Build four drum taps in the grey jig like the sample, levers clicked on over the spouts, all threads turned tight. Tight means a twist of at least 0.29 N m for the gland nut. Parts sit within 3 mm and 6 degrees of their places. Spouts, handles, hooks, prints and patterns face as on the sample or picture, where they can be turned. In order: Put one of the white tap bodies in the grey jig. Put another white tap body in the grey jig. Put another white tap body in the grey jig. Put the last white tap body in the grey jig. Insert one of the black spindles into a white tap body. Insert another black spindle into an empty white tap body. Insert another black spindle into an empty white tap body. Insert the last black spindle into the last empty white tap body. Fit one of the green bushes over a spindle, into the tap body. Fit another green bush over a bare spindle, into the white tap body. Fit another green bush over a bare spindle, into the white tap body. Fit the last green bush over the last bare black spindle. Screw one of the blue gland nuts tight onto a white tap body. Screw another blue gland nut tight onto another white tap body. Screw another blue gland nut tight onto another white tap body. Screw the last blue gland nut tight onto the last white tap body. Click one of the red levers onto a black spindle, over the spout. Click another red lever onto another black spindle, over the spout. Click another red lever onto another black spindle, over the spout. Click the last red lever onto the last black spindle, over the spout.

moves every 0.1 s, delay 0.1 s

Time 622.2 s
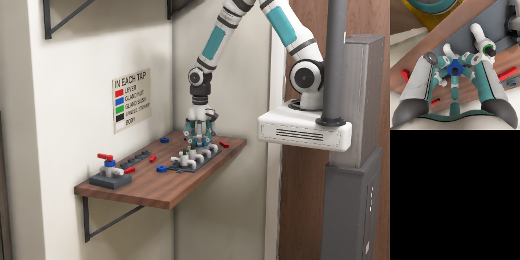C515 R502654786500600500411500546030t500477646i522493646m514518646r486519646l479493646e551508755

R501500500500552501500
R502500500500552501500
R502500501500552500500
R502500501500552500500
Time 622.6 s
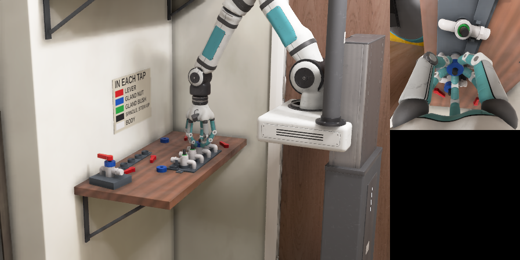C515 R502654786500600500469500595030t500478646i522493646m514519646r486519646l479493646e551508755

R501500500500552500500
R501500500500553500500
R501500500500553500500
R502500500501552500500
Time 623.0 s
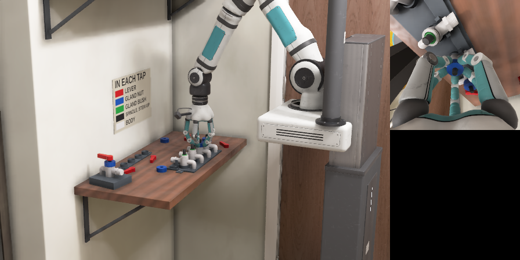C515 R502654786500600500545500589030t500477646i522493646m514519646r486519646l479493646e551508755

R502500500501552500500
R501500500500552500500
R501500500500552501500
R501500500500551501500
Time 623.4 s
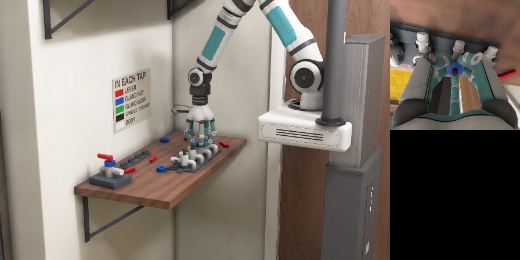C515 R502655786500600500595499532030t500478646i522493646m514519646r486519646l479493646e551508755

R502500500500546500500
R501500500500537500500
R501500500500521500500
hold
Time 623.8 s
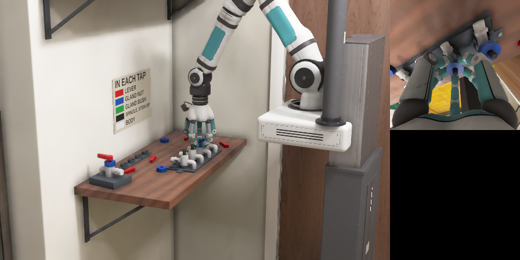C515 R502655786500600500594500467030t500478646i522493646m514519646r486519646l479493646e551508755

hold
Rt500512494i483504492m488488492r512487491
R501499500500501500500t500506497i492502496m494494496r506494496l508502496
R501498500t500499500i499500500m500499500r500500501l500500501
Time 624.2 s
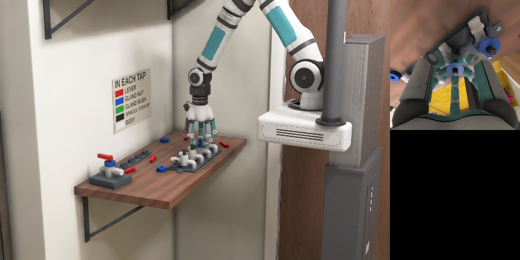C515 R502655786500600500592500461030t500477646i522493646m514519646r486519646l479493646e551508755

R501498500500501500500i501500500m500501500r500501500l499500500
R502498500500499500500m500501500r500501500
R501498501500489500500t500500499i501500499m500501499r500501499l500500499
R501498501500477500500t500499499m501501499r499501499l499499499
